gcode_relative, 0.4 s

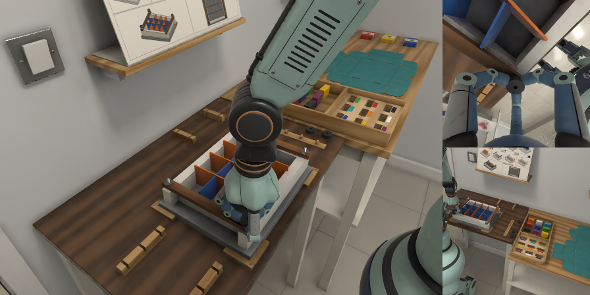R 290 104 79, 1 -1 -100, -99 -14 -1, 22, tips 0 -20 131, 17 8 131, -16 9 131. Base. Camera 115 436 554, 46 -65 -61, -82 -57 -2

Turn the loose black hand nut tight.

G91 G1 X0.2 Y-0.1 Z-0.7 A0.7 B-0.1 C-48.5 S6.8
M100 (thumb) 0.0 -0.2 1.0
M100 (index) 0.0 0.4 1.0
